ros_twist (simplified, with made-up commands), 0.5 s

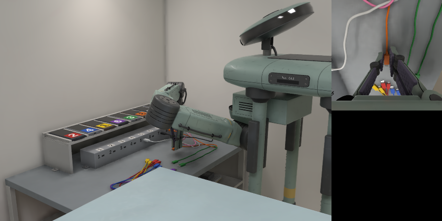R 565 16 45, 0 0 -100, -100 -9 0, 12. Base. Camera -461 1153 570, 67 -70 -23, -73 -69 -2

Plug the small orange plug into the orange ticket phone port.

twist: {linear: {x: 0.048, y: -0.012, z: 0.081}, angular: {x: -0.01, y: -0.01, z: -0.70}}
gripper: {position: 0.000}
cmd_vel: {linear: {x: 0.000, y: 0.000}, angular: {z: 0.000}}
